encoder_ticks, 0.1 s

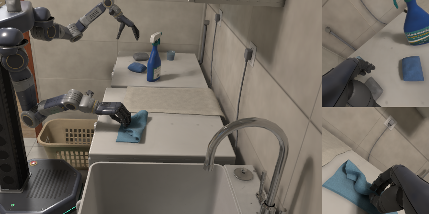R joints -25 11 51 111 24 -52 -31, 549 -310 28, 59 -4 -81, 81 -5 59, 0, tips 16 43 122, 21 59 126, 4 57 125, -13 53 122, -27 55 110. L joints 68 77 -46 83 65 -93 1, 515 446 178, 0 0 -100, -100 0 0, 96, tips 15 12 123, 21 -106 124, 4 -106 125, -13 -107 122, -28 -104 102. Torso joints 499. Camera 620 -1495 744, 6 88 -47, 100 -4 5
1768,2173,2632,3313,2318,1460,1700,0,16,43,122,21,59,126,4,57,125,-13,53,122,-27,55,110,2817,2919,1529,2993,2790,986,2056,96,15,12,123,21,-106,124,4,-106,125,-13,-107,122,-28,-104,102,499

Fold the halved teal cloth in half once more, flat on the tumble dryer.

1780,2210,2628,3309,2291,1423,1694,0,16,51,119,21,50,123,4,55,124,-13,52,122,-27,54,110,2817,2919,1529,2992,2790,986,2056,96,15,12,123,21,-106,124,4,-106,125,-13,-107,122,-28,-104,102,499
